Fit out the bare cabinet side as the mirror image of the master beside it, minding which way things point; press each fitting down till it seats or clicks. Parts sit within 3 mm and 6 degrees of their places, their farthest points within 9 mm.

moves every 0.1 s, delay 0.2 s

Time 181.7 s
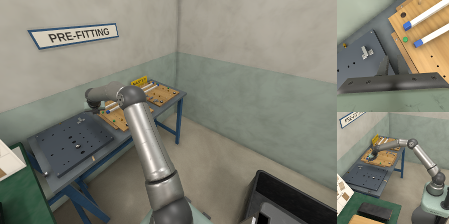C539 R373640417459583537585521547021e466563344

R439505491515490504500
R438505490515490505500
R439507491514491504500
R442509492514492504500
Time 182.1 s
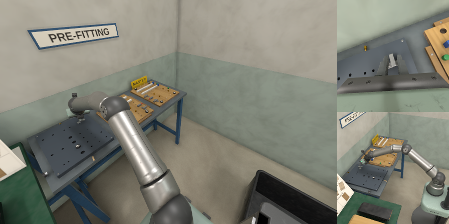C539 R345642413447572545575515564021e450572341

R448510493514493503500
R462511495511495502500
R477511497507497502500
R490508500
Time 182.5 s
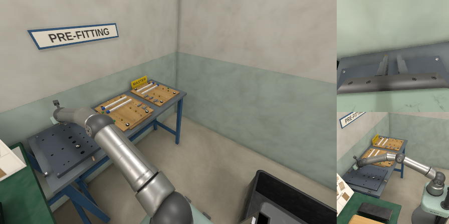C539 R318646408437558552564502576021e431594333

R496505500
R500502501
hold
hold
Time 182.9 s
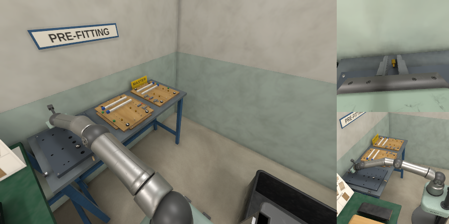C539 R313649408435555553563500578021e428599332

hold
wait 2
R500500501
R501500501
hold
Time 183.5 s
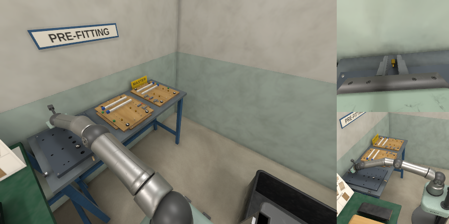C539 R314649408435555553563500577021e428599333

hold
hold
R498504501
R496508503500499500500
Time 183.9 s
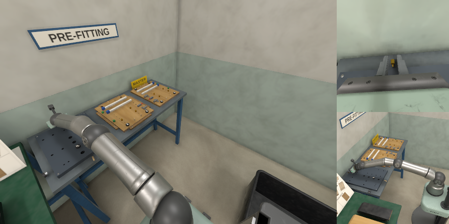C539 R314649408435555553563500577021e429599333

R495510504
R496509504
R496508502
R497506502
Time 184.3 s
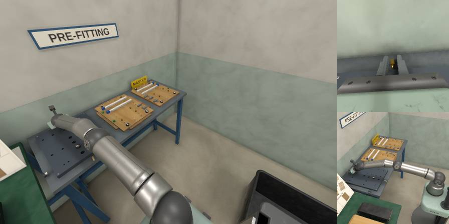C539 R312652410435555552563500578021e428605333

R498503501
R499502501
hold
hold
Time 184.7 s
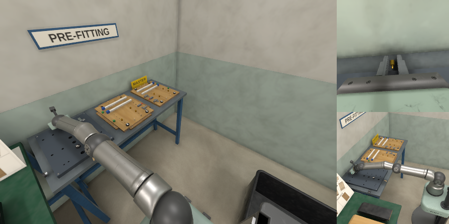C539 R311654410435555552563500578021e426612332

hold
R500501500500500500479
hold
hold
hold
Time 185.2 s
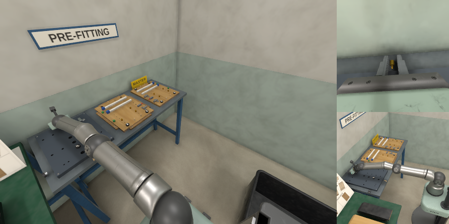C539 R311654411435555552563500578010e426613332

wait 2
R500497499
R500492499
R500482500
R501477499
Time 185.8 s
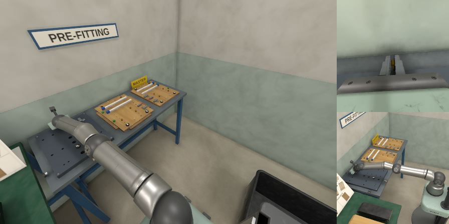C539 R311653410435555552563500578010e426611332

R510479495499505499500
R521487492497510498500
R531491491496513497500
R542495487495519497500
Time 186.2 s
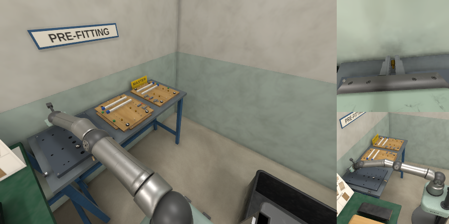C539 R314645409438556555566501575010e428595331

R553496484495524497500
R557496483496527497500
R557497483497527497500
R556499482498527497500
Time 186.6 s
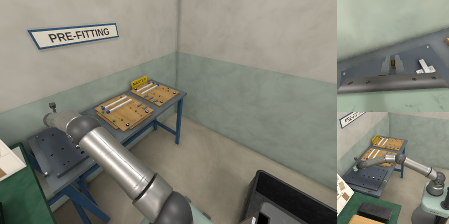C539 R334643403458562567585502552010e430571317

R557500481499528497500
R556501481500528498500
R555501481502527498500
R555502481503527498500
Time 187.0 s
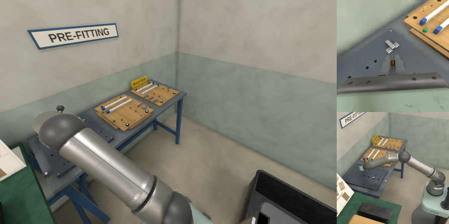C539 R359642395489564576599501513010e431561303

R555503480504527499500
R554504481506526499500
R549505483506524498500
R536507486504518498500
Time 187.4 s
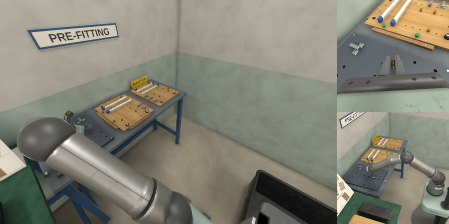C539 R380642388517561578598500478010e431558297

R523508491503511499500
R510508495502505499500
R502505498500502499500
R499502499
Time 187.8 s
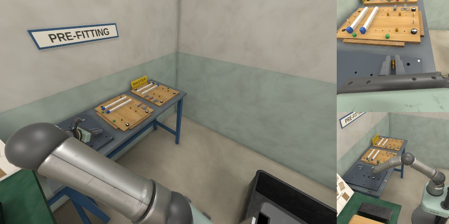C539 R397644383538555575588502453010e430558293

hold
hold
hold
hold
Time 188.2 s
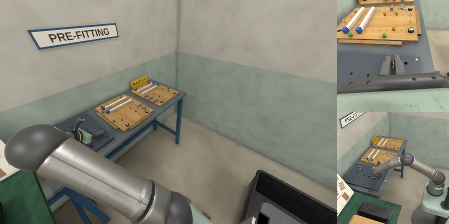C539 R398646382540554574587501452010e429559293

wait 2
R499504500
R500507500
R500507500499500500500
R500506500
R500504500
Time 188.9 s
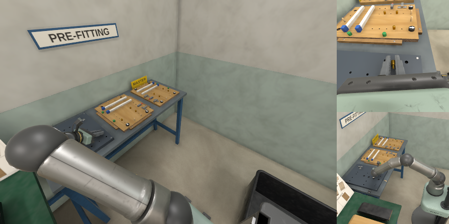C539 R398648382540555574588501452010e428560293

R500503500500500500510
R500501500500500500508
R500500500
hold
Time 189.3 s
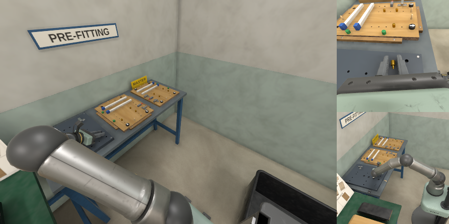C539 R398649382540555573588501452020e428560293

hold
hold
R500493500
R500487500498500501500
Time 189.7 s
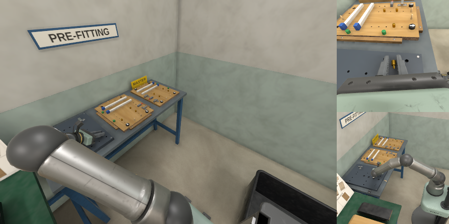C539 R398649382540555573588500452018e428560293

R501488500489500506500
R501492500479500511503
R501495500473500515500
R499497499470500517500
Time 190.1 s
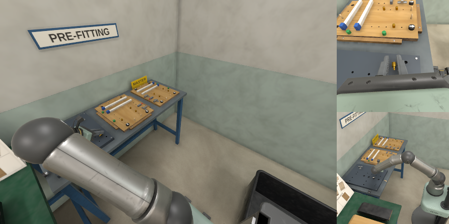C539 R398645382537565566587500452018e432556295

R499497499468500517500
R499497500468500518500
R499498500469500518500
R499499499468500518500
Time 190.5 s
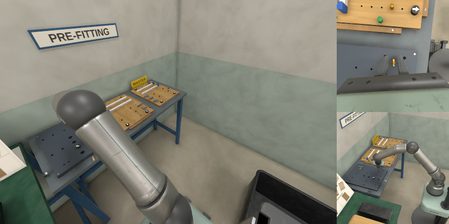C539 R398643382513596524587500451021e452547315

R499500499468500518500
R500500500468500518500
R500500499468500517500
R499501499468500517500
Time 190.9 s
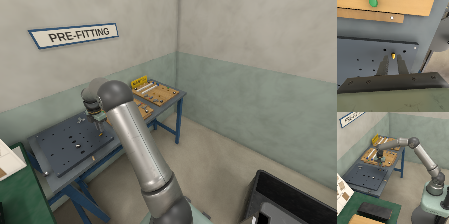C539 R397643382490598484587501451021e461550329

R499503499471500516500
R500504500476500513500
R500504500485500508500
R500504500494500504500
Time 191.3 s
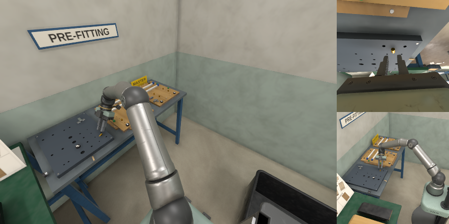C539 R397643381469577445587500451021e470565347

hold
R501501500499500500500
hold
hold
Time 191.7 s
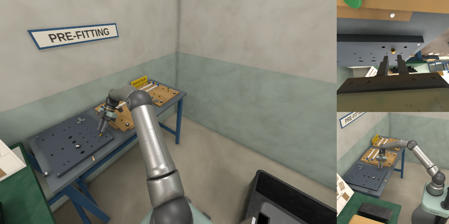C539 R397644381465569437587500451021e472571353

R499504498
R498508497
R498510496
R498510496
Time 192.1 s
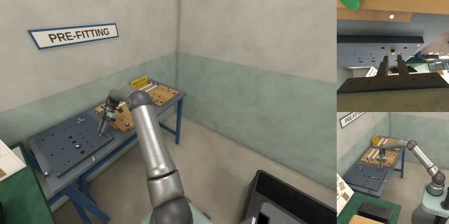C539 R397645381465569437587500451021e472572353

R499508497500501500500
R499506498
R500503499
R499502499
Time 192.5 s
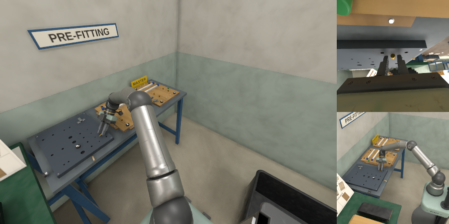C539 R396649379464569437587500451021e471572353

hold
R500501500500500500479
hold
hold
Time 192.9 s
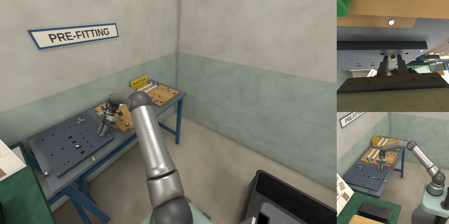C539 R396650379464569438587500450011e471573353

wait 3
R501494502503500498500
R502488506507500496500
R503486517516500491500
R505488530526500485500
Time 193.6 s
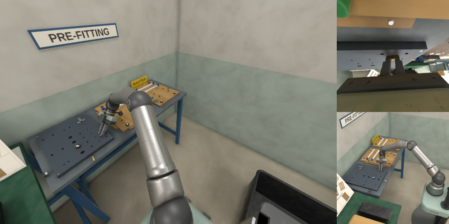C539 R396649379465571439587500450010e471572352

R506490536531499483500
R507493536533499482500
R507496537533500482500
R507497537533500482500
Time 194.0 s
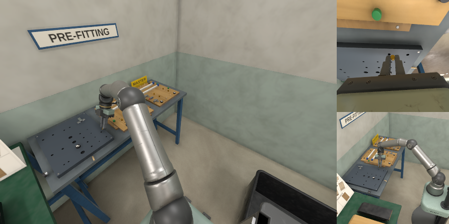C539 R399644393484595472587500451010e463561341

R508500537533500481500
R507501536533500481500e466501472
R507502537533500482500e463509473
R507504536532500482500
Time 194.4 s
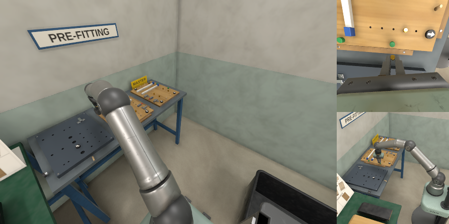C539 R402643407508599514587500451010e454559333

R505508529527500485500
R503510521520500489500
R502509511511500494500
R501507504
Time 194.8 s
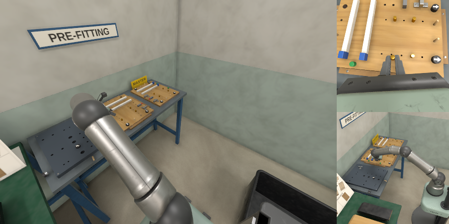C539 R405645422532576557587500451010e437567323

R500503500501500500500
R500501500
hold
hold
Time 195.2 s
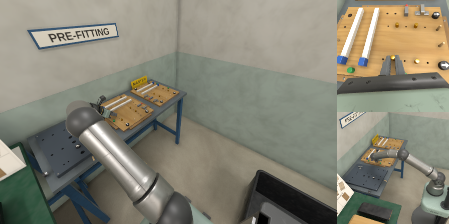C539 R405647424535571562587500451010e435569322

R501503500
R501505500499500501500
R501505500
R500503500
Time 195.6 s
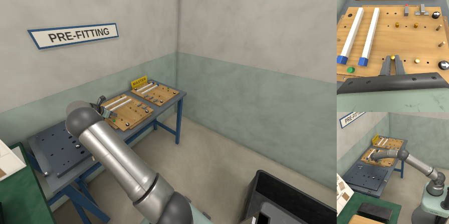C539 R406648424535571562587500451010e435569322

R500503500
R500503500
R500504500
R500504499499500500500
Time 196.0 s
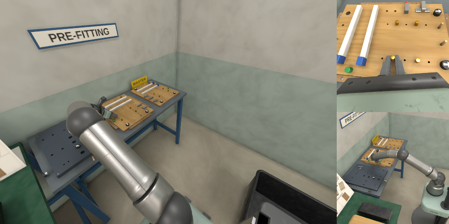C539 R406649424534572561587501451010e435569323

hold
hold
R500505500
R501506500
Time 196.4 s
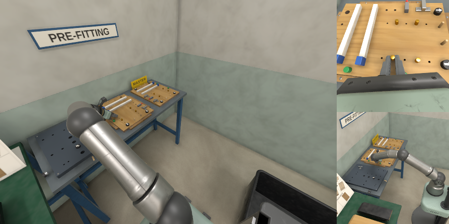C539 R406650424534572561587501451010e435570323

R501507499
R501508499
R500508499498500499500
hold
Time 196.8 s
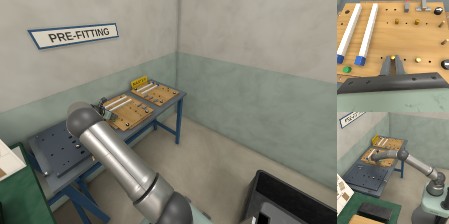C539 R406651424534571561587501451010e435570323

hold
R500504500499500501500
R500502500
R500501500500500500500
R500500500500500500510
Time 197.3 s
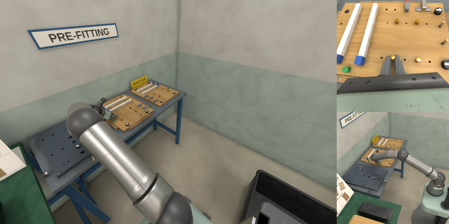C539 R406651424535571561587500451010e434570323

R500500500500500500508
hold
hold
hold
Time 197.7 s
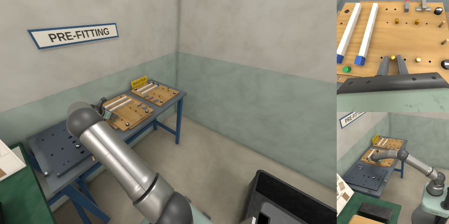C539 R406651424535571561587500451018e435570323

hold
R500492500
R500485501498500501481
R502484503491500505500
R504489505483500509500
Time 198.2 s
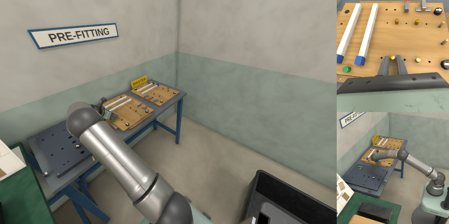C539 R406648424534572561587500451005e436568323

R503496506481500511500
R502503505483500510500
R501506502490500506500
R500505500
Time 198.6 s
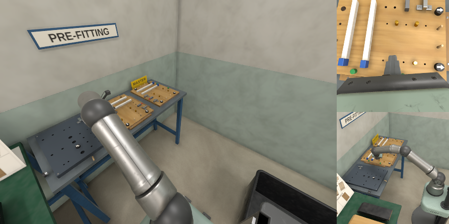C539 R407645426526586545587500451000e444567331

R499505499
R500505500
R501506500499500500500
R500508500
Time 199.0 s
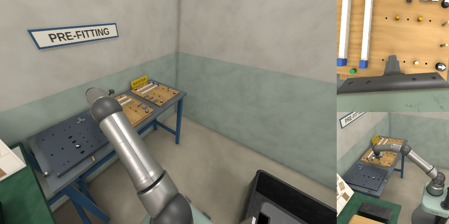C539 R407647426521590537587500451000e447568335

R501512500
R501515500498500499500
R501516500
R502518501
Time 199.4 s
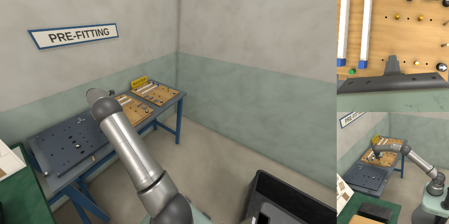C539 R407648426520591537587500451000e447569336

hold
hold
R502507502
R502496502
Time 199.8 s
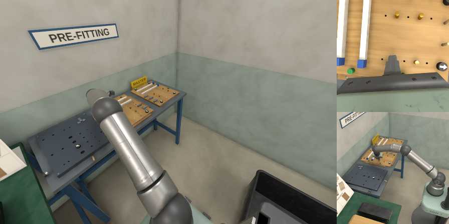C539 R406648426521591536587500451000e447569337

R502488502499500500500
R501483501
R500487500
R500492500
